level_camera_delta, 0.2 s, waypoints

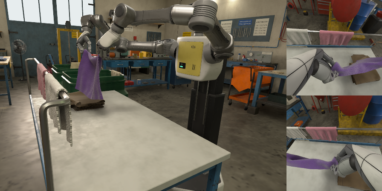R -330 63 1197, 60 73 -32, -78 46 -42, 0, tips 19 53 131, 20 64 136, 4 57 134, -11 55 131. L -194 63 1003, -10 74 67, 66 -45 60, 0, tips 18 -47 133, 25 -61 135, 5 -55 135, -11 -53 131. Base. Camera 1236, 1 26 96, 100 -4 0

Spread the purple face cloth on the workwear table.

R500500500500500500500t503526486i501477490m501492496 L500500500t504469482i497518492m501511494
